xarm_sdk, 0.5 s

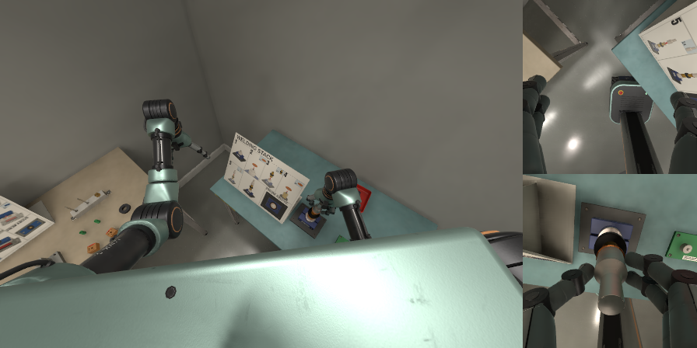R 338 -276 199, 0 0 -100, -55 -84 0, 31, tips 0 -25 145, 12 23 146, -12 23 147. L 573 239 311, 0 0 -100, 0 -100 0, 126, tips 0 75 145, 12 -74 147, -12 -74 147. Base. Camera 120 -8 901, 50 -6 -86, -12 -99 0
right.set_servo_cartesian([337.8, -275.7, 199.0, 179.8, -0.1, -33.1])
right.set_gripper_position(209)
right.move_thumb(0.0, -24.8, 145.3)
right.move_index(11.5, 23.5, 146.3)
right.move_middle(-11.5, 23.3, 146.6)
left.set_servo_cartesian([572.8, 239.3, 311.2, -180.0, 0.1, 0.0])
left.set_gripper_position(850)
left.move_thumb(0.0, 75.1, 145.4)
left.move_index(11.5, -74.1, 146.5)
left.move_middle(-11.5, -74.1, 146.5)
base.move(0.0, 0.0, 0.0)

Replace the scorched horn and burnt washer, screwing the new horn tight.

right.set_servo_cartesian([343.1, -288.5, 274.1, 182.2, -2.7, -33.2])
right.set_gripper_position(467)
right.move_thumb(0.0, -43.7, 145.0)
right.move_index(11.5, 42.6, 146.1)
right.move_middle(-11.5, 43.2, 146.4)
left.set_servo_cartesian([572.8, 239.7, 311.2, -180.0, 0.0, 0.0])
base.move(0.0, 0.1, 0.0)
